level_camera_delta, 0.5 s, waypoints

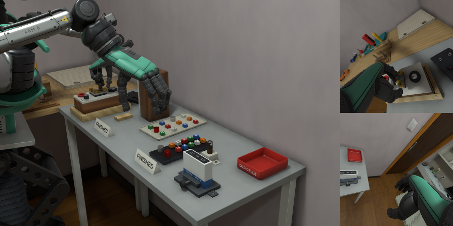R -66 302 767, 1 100 -1, 98 -1 -19, 60, tips 15 9 124, 21 84 125, 4 84 125, -12 85 122, -27 87 109. L -296 513 1573, 0 100 0, 80 0 -60, 24, tips 15 -27 124, 23 -66 126, 6 -66 126, -10 -40 66, -21 -39 60. Base. Camera 645, -1 39 92, 100 3 0

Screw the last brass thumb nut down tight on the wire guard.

R499499500500500500501t500499500i500500500m500500500r500500500l500500500 L499509502500500500499t500500501i500500500m500500500r500500499l500500500 B500500500
